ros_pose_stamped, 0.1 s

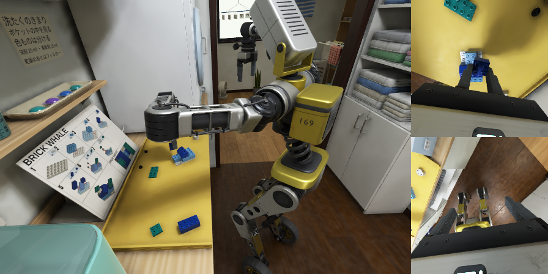R 311 -142 290, 0 0 -100, 0 -100 0, 110. L 390 313 90, 0 0 -100, 85 -53 0, 30. Base. Camera -214 734 571, 59 -61 -53, -74 -67 -6
right_pose: {position: {x: 0.3107, y: -0.1417, z: 0.2902}, orientation: {x: -1.000, y: 0.000, z: 0.000, w: 0.001}}
right_gripper: {position: 0.1100}
left_pose: {position: {x: 0.3904, y: 0.3132, z: 0.0898}, orientation: {x: 0.875, y: 0.484, z: 0.000, w: 0.002}}
left_gripper: {position: 0.0304}
base: {forward: 0.0000, left: 0.0000, turn_left: 0.000}

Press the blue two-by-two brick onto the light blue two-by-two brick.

right_pose: {position: {x: 0.3106, y: -0.1419, z: 0.2902}, orientation: {x: -1.000, y: 0.000, z: 0.000, w: 0.000}}
left_pose: {position: {x: 0.3760, y: 0.3333, z: 0.0896}, orientation: {x: 0.818, y: 0.575, z: -0.002, w: -0.002}}
left_gripper: {position: 0.0001}
base: {forward: -0.0001, left: 0.0001, turn_left: 0.000}
